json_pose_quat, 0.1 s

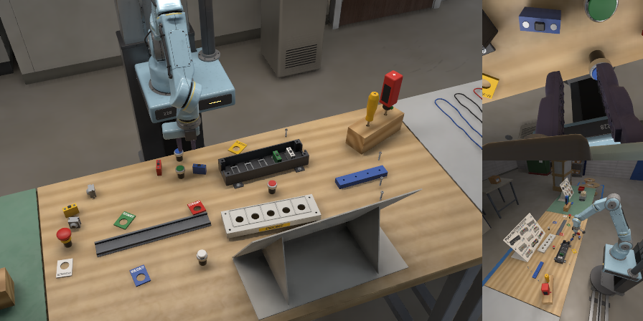R 527 -41 92, 0 0 -100, -15 -99 0, 28. Base. Camera 1671 -258 1170, -67 22 -70, 33 94 -2
{"arm": {"position": [0.527, -0.041, 0.092], "rotation": [0.002, 0.997, -0.077, -0.002], "gripper": 0.028}, "base": [0.000, 0.000, 0.000]}

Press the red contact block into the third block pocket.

{"arm": {"position": [0.512, -0.094, 0.092], "rotation": [0.002, 0.996, -0.090, -0.002]}}
